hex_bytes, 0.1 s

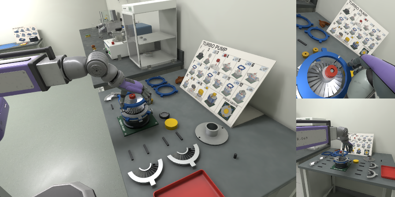R -93 379 566, -4 100 4, 95 3 31, 93, tips 15 -8 123, 22 105 119, 3 106 122, -12 97 120, -28 96 101. Base. Camera 516, -6 54 84, 99 11 0

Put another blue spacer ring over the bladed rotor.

7F87FE8048008008001AB800800800800800800800800800800800800800800800800800800
